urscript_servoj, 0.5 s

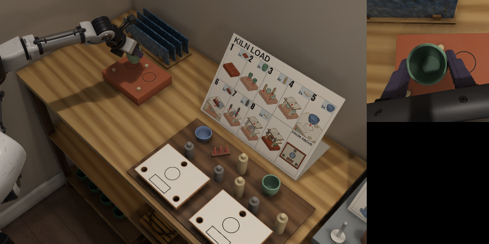R joints -48 99 95 84 -80 -56 144, 942 49 129, 56 -7 -82, -11 -99 0, 53. Torso joints 619. Base. Camera -38 -662 1154, 57 30 -77, 45 -89 -1
servoj([-0.8444, 1.7287, 1.6594, 1.4744, -1.4013, -0.9808, 2.5214])
rq_move(133)
set_torso([0.619])
set_base([0.000, 0.000, 0.0000])

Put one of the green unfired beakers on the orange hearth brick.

servoj([-0.8482, 1.6838, 1.6639, 1.3957, -1.4040, -0.9593, 2.6028])
rq_move(139)
set_base([0.000, 0.000, -0.0001])
